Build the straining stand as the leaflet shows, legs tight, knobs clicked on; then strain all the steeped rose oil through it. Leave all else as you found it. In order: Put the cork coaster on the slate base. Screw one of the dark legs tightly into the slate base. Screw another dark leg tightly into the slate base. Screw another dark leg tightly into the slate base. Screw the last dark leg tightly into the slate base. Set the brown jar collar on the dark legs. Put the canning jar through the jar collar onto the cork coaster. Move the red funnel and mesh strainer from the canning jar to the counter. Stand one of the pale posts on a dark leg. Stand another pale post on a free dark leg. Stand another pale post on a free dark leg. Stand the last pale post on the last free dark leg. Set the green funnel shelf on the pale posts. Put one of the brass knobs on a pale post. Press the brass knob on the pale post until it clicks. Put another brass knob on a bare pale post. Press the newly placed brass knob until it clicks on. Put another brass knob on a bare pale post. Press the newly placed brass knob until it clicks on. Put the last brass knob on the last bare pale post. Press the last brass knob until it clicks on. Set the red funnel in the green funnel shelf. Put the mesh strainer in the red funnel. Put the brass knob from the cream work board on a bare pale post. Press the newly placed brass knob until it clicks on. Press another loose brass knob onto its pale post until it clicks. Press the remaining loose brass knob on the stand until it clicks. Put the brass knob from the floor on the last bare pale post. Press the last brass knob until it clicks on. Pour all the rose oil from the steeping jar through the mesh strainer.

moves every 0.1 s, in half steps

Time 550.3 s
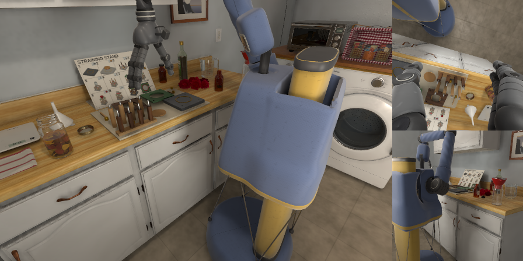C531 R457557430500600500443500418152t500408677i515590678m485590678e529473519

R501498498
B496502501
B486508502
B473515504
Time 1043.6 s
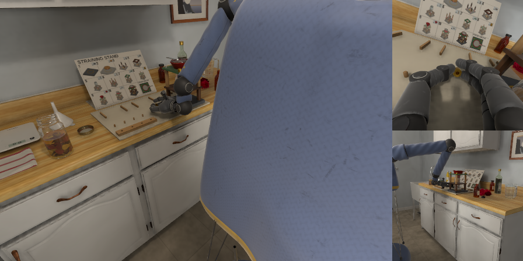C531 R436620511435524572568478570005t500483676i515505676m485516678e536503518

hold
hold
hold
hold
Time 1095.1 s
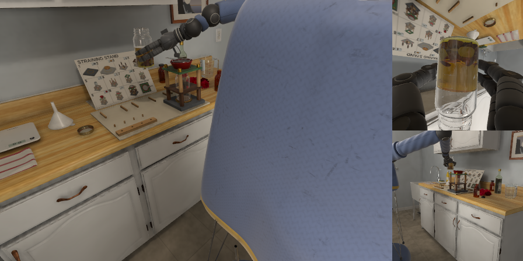C531 R434549507409541506493500400075t500450676i515549678m485547678e616491520

R571460579e594528481
R571462579e588528479
R571464579e581530479
R571468581e577530478
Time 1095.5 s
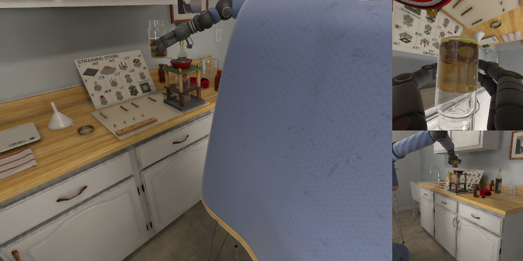C531 R449543524409541506493500400075t500450676i515549678m485547678e635496516

R573472580500500500500e571534479
R573474580e567534478
R574480581e561534479
R574486581e556536479
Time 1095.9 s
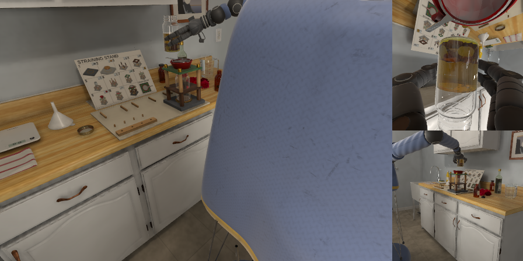C531 R464539542409540506494500400075t500450676i515549678m485547678e649503511

R574494581e549538482
R574510578e548546483
R572522574e541550486
R561538559
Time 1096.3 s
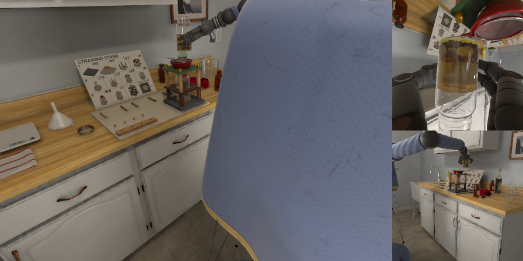C531 R479543559409541506494500400075t500450676i515549678m485547678e658511508

R546546542
R528544523
R514536511
R506518502
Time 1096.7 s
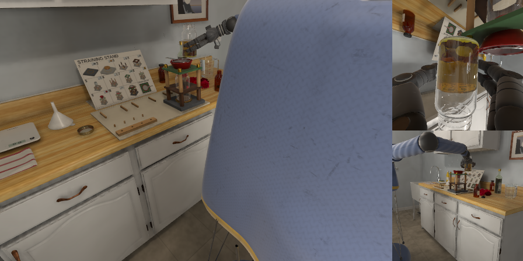C531 R484552564409541506494500400075t500450676i515549678m485547678e662517507

hold
hold
hold
hold
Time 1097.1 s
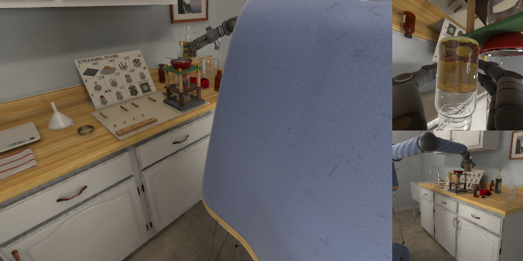C531 R485553564409541506493500400075t500450676i515549678m485547678e662517506

hold
hold
hold
R499490494510500497500
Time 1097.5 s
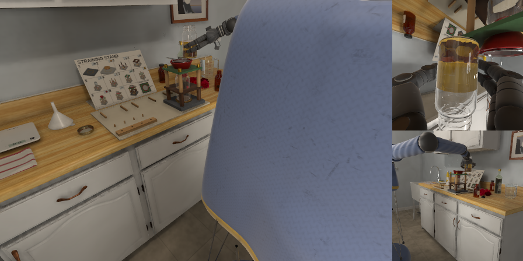C531 R485553564409541506493500400075t500450676i515549678m485547678e662517506

R500488493520500493500
R499486492528500489500
R499490492532500487500
R498492493537500488500
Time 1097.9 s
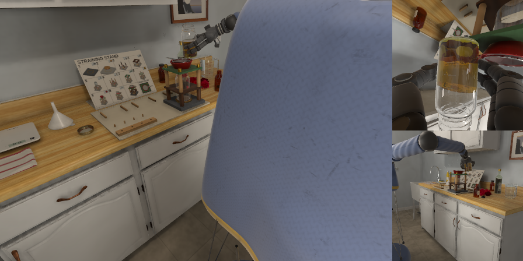C531 R484552564412545515494522403075t500451676i515549678m485547678e662516506

R499496492538500486500e498486499
R500498493538500486500
R499494492538500486500
R499494494535500486500
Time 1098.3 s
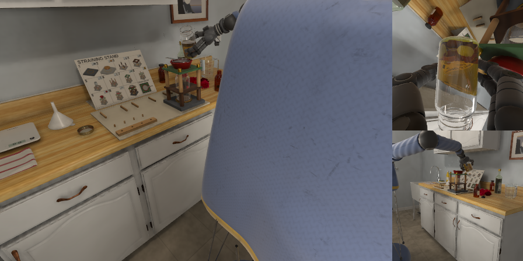C531 R484553564416547528498548412075t500451676i515550678m485547678e661513506

R499488494537500488500
R499484494537500488500e498510503
R500482493538500486500e498508503
R501484496535500486500e496500502
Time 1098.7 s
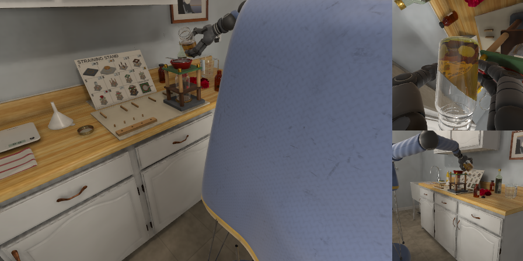C531 R484551564421546540504570429075t500451676i515550678m485547678e660513507

R500486497534500488500
R501498498531502488500
R503510500527502490500
R503512500520500493500
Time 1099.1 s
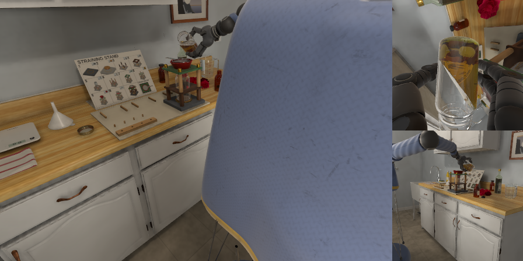C531 R485552565424542550509583445075t500451676i515550678m485547678e659513507

R503508500514500495500
R501506498510500497500
R501504496507500498500
R501502496507500498500
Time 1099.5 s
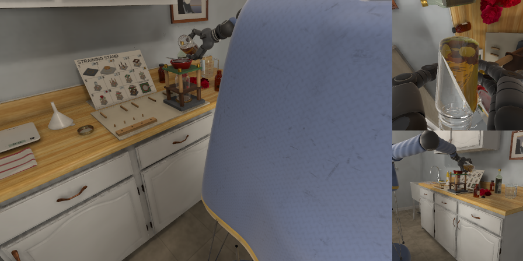C531 R485554565425540553511586450075t500451676i515550678m485547678e659514508

R501498496507500498500
R500498497507500498500
R500496497506500499500
R500496497506500499500
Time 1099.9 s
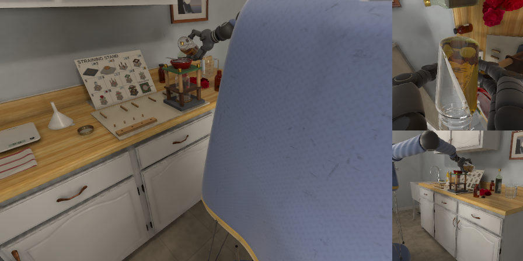C531 R485555565426538555512588455075t500451676i515550678m485547678e659515508

R501494496507500498500
R501494496507500498500
R501494496504500498500
R501494496504500498500
